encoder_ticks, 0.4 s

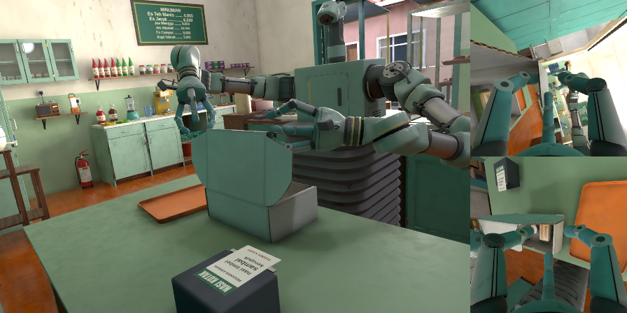R joints 103 39 -85 91 -100 81 -24, 597 -112 249, 31 49 -81, -49 -65 -58, 57, tips 0 -35 146, 31 18 146, -33 19 147. L joints 45 50 -35 99 -55 38 -59, 591 165 247, 47 -87 11, 16 21 96, 35, tips 0 26 147, 21 -13 146, -22 -14 146. Torso joints 275. Base. Camera 1125 630 350, -65 -73 -22, -73 68 -11
3224,2496,1086,3079,913,2964,1774,57,0,-35,146,31,18,146,-33,19,147,2559,2613,1653,3173,1418,2480,1379,35,0,26,147,21,-13,146,-22,-14,146,275,0,0,2048

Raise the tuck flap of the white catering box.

3217,2472,1083,3029,917,2963,1746,20,0,-22,144,17,10,143,-17,10,143,2884,2685,1345,3130,1346,2522,2073,34,0,26,147,20,-11,146,-22,-15,147,275,0,0,2048
